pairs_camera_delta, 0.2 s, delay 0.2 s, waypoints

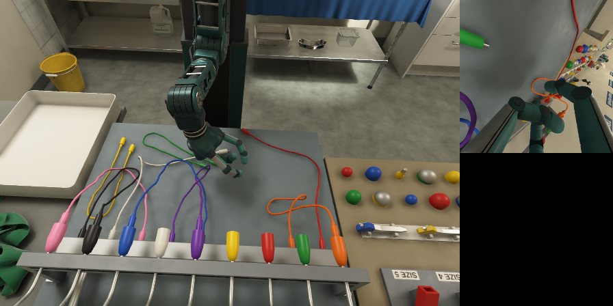R 21 40 717, 72 59 37, 62 -29 -73, 35, tips 0 29 106, 21 12 152, -21 12 152. Base. Camera 1526, 3 -61 -79

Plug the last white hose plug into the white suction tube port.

position x=+0 y=+0 z=+0 grip=-1 thumb thumb_x=+0 thumb_y=+0 thumb_z=+1 index index_x=+0 index_y=+0 index_z=-1 middle middle_x=+0 middle_y=+0 middle_z=+0 | base forward=-18 left=+0 turn_left=+0.0
